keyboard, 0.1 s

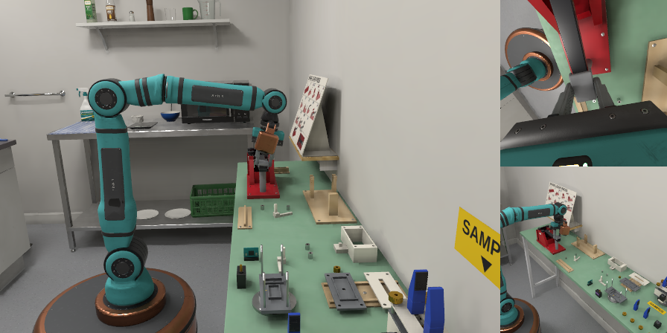R 39 359 1367, -17 99 0, 99 17 1, 37. Camera 490, -1 26 96, 100 3 0

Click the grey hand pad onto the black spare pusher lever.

> w1 x10
